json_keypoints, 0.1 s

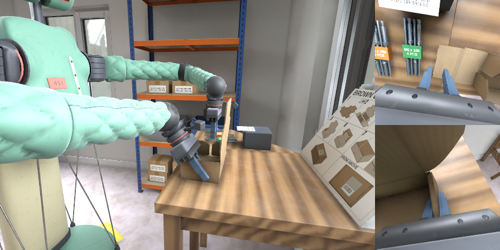R 717 -115 823, 60 -2 -80, -4 -100 0, 9. L 702 207 854, 1 0 -100, -5 -100 0, 26. Base. Camera 802 -664 1110, -24 94 -24, 97 25 1
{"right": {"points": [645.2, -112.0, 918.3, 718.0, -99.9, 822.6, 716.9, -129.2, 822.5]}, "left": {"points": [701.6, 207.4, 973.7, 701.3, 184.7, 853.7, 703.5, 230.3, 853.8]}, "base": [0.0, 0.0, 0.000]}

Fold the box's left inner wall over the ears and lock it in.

{"right": {"points": [644.4, -112.5, 912.1, 719.2, -101.8, 817.9, 718.1, -128.5, 817.7]}, "left": {"points": [702.8, 217.8, 951.3, 703.1, 207.8, 831.3, 703.9, 227.8, 831.3]}}
